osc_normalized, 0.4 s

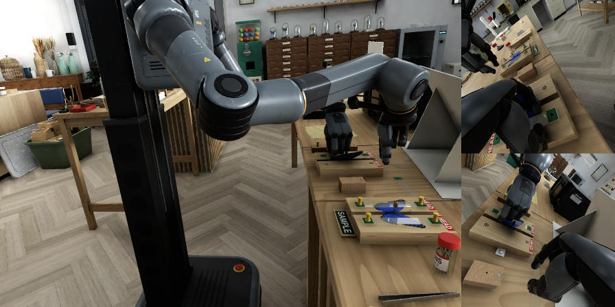R 584 -149 98, 1 0 -100, 33 94 0, 7, tips 17 29 123, 25 63 125, 6 44 74, -13 40 67. L 490 32 28, -5 0 -100, -18 98 1, 7, tips 16 -29 108, 25 -60 109, 6 -44 66, -13 -42 58. Base. Camera 323 -887 395, -16 92 -35, 99 13 -8

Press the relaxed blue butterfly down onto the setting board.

[0.000, 0.000, 0.000, 0.000, 0.000, 0.000, 0.84, 0.000, 0.000, 0.000, 0.000, 0.000, 0.000, 0.000, 0.000, 0.000, 0.000, 0.000, 0.000, -0.001, -0.002, 0.008, -0.001, 0.027, 0.028, 1.00, 0.000, 0.000, 0.000, 0.000, 0.000, 0.000, 0.000, 0.000, 0.000, 0.000, 0.000, 0.000, 0.000, 0.000, 0.000]
